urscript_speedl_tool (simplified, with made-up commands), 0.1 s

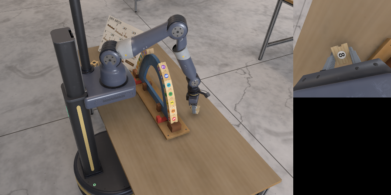R 304 1125 1154, 16 99 -5, -28 0 -96, 43. Base. Camera 1170, 0 67 74, 100 -1 0

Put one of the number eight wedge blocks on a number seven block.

speedl(in_tool([-0.033, -0.030, -0.227, 0.04, -0.10, 0.31]), a=5)
rq_move(177)
set_base([0.000, 0.000, 0.00])
